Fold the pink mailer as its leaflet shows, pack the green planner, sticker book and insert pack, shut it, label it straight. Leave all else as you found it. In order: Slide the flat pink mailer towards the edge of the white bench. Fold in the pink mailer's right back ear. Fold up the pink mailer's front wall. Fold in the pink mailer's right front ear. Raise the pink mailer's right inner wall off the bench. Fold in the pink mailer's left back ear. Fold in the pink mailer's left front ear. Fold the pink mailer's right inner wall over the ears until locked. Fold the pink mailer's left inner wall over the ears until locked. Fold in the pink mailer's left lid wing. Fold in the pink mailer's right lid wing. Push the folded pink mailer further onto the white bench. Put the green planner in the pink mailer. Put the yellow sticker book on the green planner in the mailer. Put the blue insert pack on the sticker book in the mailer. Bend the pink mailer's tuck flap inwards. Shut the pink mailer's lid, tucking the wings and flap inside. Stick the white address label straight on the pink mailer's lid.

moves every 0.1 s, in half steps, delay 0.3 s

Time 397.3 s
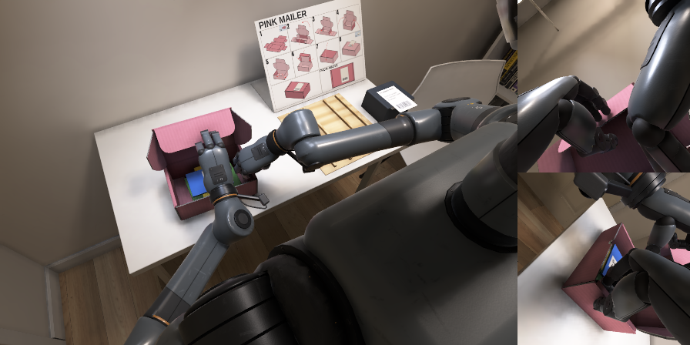C554 R494664370485593534408500460003t516536624i524555625m506556625r487556622e611614371 L469638372465537586514593466031t517478624i526429625m506431624r487459566e450628244

L497454508486498493500
L499470507m500497501
L501490502497500499500
L500498500m500497500
Lm500498500
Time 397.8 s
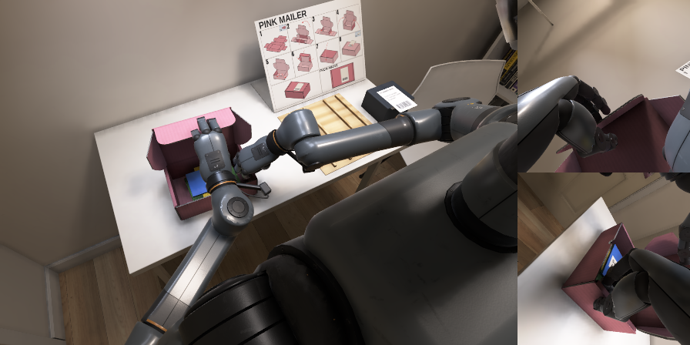C554 R494664370485593534408500460003t516536624i524555625m506556625r487556622e611614371 L469626371466546582518589458030t517477624i526429624m506433624r487459566e450627241

Lm500498500
hold
Rt505525490i499485493m500495497r500495498 Lt500503500i500497500m500497500
Rt502509497i500495498m500498499r500498499 L497494497492500497500t500508500i501492500m500492500
Rt500499500i500501500m500501500r500501500 L494486496483500492500t500514500i501487500m500487500e491492500
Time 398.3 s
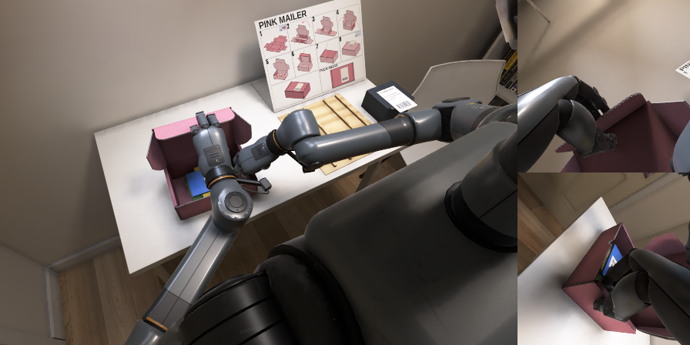C554 R494664370485593534408500460003t516536624i524555625m506556625r487556622e611614371 L469625371466547581518588457032t517477624i526429624m506429624r487459566e450627242

Rt500499500i500501500m500501500r500501500 L491478495476498489500t500517500i502484500m500484500e485488505
R500498500t500499500i500502500m500502500r500502500 L489472494470498487500t500515500i501486500m500486500e480484513
R501488502t500498500i500502500m500502500r500503500 L486472493466498487500e474480520
R501472502t500495500i501507500m500505500r499507500 L486472493465498485500e469476529
R503456503500502500500t500491500i501511500m500510500r499508499 L488474492465498485500e468472536
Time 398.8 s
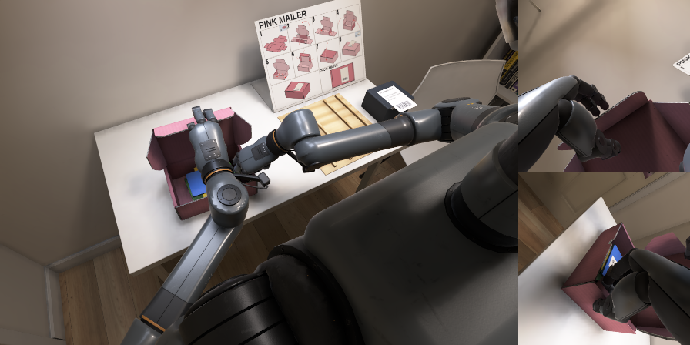C554 R494664370485593534408500460007t516533624i524557625m506557625r487557622e611614371 L468623371468557576523582447058t517490624i527416625m506416625r487459566e449625242

R509446505498504501500t500487500i501515500m500513500r499513499 L488474492465498485500e468470542
R526444509489506500500t500485500i502516500m500514500r499515500 L489474494465498485500
R544446516479510502500t500483500i502517500m500515500r498518500 L489476494466498487500
R559448520473516503500t500482499i502517499m500517500r499514501 L487476495466498487500
R567448523470518502500t500486500i501514500m500517500r499515500 L482478493466500487500
